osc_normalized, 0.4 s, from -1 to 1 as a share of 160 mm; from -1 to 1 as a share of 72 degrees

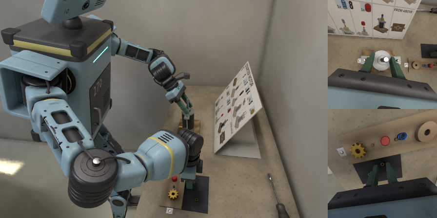R 457 -281 34, 0 0 -100, 13 99 0, 22. L 459 34 152, 53 -17 -83, -31 -95 0, 43. Base. Camera 455 -745 695, -11 81 -57, 99 8 -9

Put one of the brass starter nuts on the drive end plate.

[0.000, 0.000, 0.000, 0.000, 0.000, 0.000, 0.61, -0.137, 0.177, 0.234, 0.003, 0.003, -0.068, 0.22, 0.000, 0.000, 0.000]
